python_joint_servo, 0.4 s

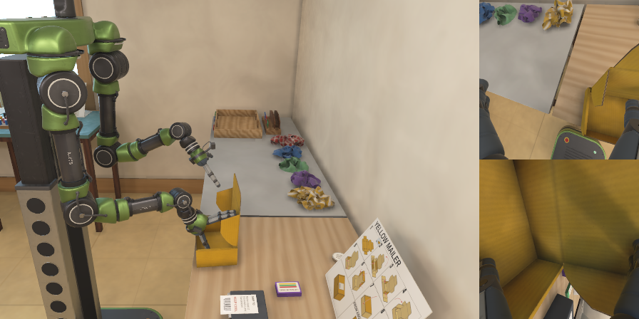R joints -28 -7 94 -10 -66 27, 536 -50 918, 88 6 -46, 46 3 89, 126, tips 0 -101 130, 12 102 128, -12 103 128. L joints -8 -13 130 18 -77 96, 493 185 1080, 56 31 -77, 23 -95 -21, 126, tips 0 102 127, 12 -100 130, -12 -103 128. Torso joints 775. Base. Camera 535 -1234 1739, 4 92 -39, 100 -3 3
right.servo_j([-0.496, -0.119, 1.632, -0.171, -1.158, 0.467])
right.gripper.move(0.126)
right.move_thumb(0.000, -0.101, 0.130)
right.move_index(0.012, 0.102, 0.128)
right.move_middle(-0.012, 0.103, 0.128)
left.servo_j([-0.135, -0.224, 2.270, 0.306, -1.349, 1.670])
left.gripper.move(0.126)
left.move_thumb(0.000, 0.102, 0.127)
left.move_index(0.012, -0.100, 0.130)
left.move_middle(-0.012, -0.103, 0.128)
torso.move(0.775)
base.move(0.000, 0.000, 0.000)

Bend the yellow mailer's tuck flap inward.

right.servo_j([-0.501, -0.129, 1.604, -0.192, -1.096, 0.491])
right.move_thumb(0.000, -0.110, 0.117)
right.move_index(0.012, 0.102, 0.129)
right.move_middle(-0.012, 0.102, 0.128)
left.servo_j([-0.174, 0.141, 2.216, 0.280, -1.752, 1.841])
left.move_thumb(0.000, 0.102, 0.126)
left.move_index(0.012, -0.103, 0.129)
left.move_middle(-0.012, -0.102, 0.128)
